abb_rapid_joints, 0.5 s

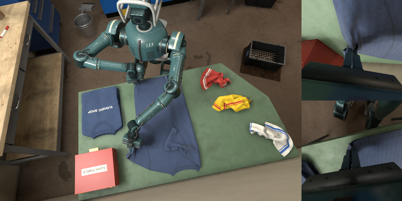R joints 104 16 -106 127 -86 72 -101, 272 -17 819, -1 0 -100, -50 87 0, 4. L joints 93 12 -110 48 79 -49 47, 739 130 833, 61 1 -80, -1 100 0, 4. Torso joints 274. Base. Camera 744 347 1843, -34 -20 -92, -33 94 -8
T_ROB_R: MoveAbsJ [103.6,15.7,-105.9,126.8,-86.0,72.4,-101.3], vmax, fine, tool0;
T_ROB_R: g_MoveTo 3.8;
T_ROB_L: MoveAbsJ [92.9,12.1,-110.2,47.9,78.6,-48.6,47.0], vmax, fine, tool0;
T_ROB_L: g_MoveTo 3.9;
Set_torso [274.1];
Set_base [0.0,0.0,0.0];

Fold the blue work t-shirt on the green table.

T_ROB_R: MoveAbsJ [104.9,12.7,-102.2,123.7,-79.2,75.3,-102.3], vmax, fine, tool0;
T_ROB_R: g_MoveTo 5.8;
T_ROB_L: MoveAbsJ [101.5,18.9,-111.4,58.2,80.5,-58.7,55.3], vmax, fine, tool0;
T_ROB_L: g_MoveTo 5.4;
Set_base [-0.1,0.0,0.0];
